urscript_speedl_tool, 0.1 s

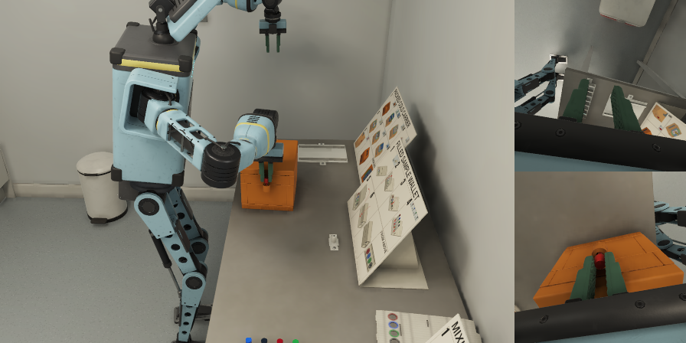R 12 893 1447, 1 100 0, -99 1 12, 14. L 53 679 2133, 1 100 0, 100 -1 -1, 32. Base. Camera 1036, -1 51 86, 100 2 0

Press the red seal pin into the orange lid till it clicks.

speedl(in_tool([0.001, 0.001, 0.032, 0.00, 0.00, 0.00]), a=5) # right
rq_move(255) # right
speedl(in_tool([0.000, 0.000, 0.000, 0.00, 0.00, 0.00]), a=5) # left
rq_move(182) # left
set_base([0.000, 0.000, 0.00])
